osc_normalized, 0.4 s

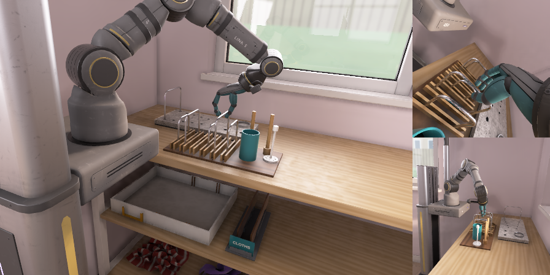R 383 -209 137, 5 13 -99, 0 99 13, 15, tips 12 26 104, 20 53 105, 5 53 105. Base. Camera -438 -476 388, 87 34 -37, 39 -92 6

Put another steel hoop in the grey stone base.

[0.000, 0.000, 0.000, 0.000, 0.000, 0.000, 0.82, -0.001, 0.024, -0.005, -0.007, -0.025, -0.006, -0.006, -0.025, -0.006, 0.000, 0.000, 0.000]
